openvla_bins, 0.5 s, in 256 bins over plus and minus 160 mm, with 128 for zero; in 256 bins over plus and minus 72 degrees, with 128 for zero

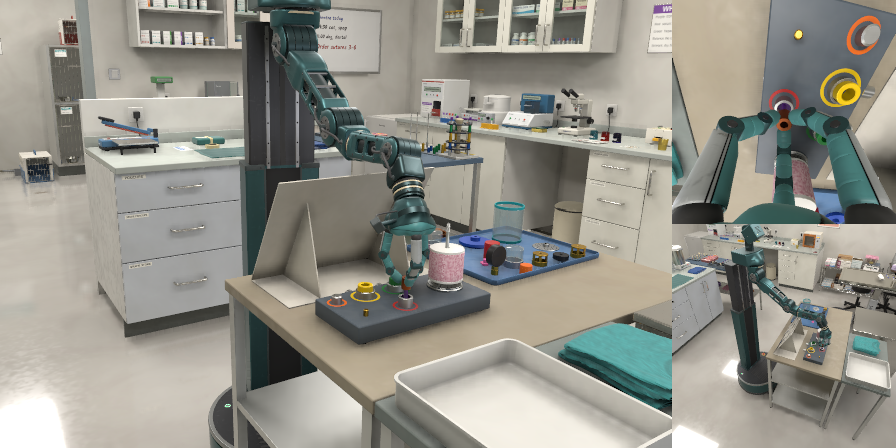R 139 103 1178, -2 97 26, -22 -26 94, 13, tips 0 -14 152, 13 8 152, -13 8 152. Base. Camera 508, 1 -97 -26

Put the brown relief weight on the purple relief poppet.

128 137 130 128 128 128 1 128 129 128 128 128 128 128 128 128 128 128 128
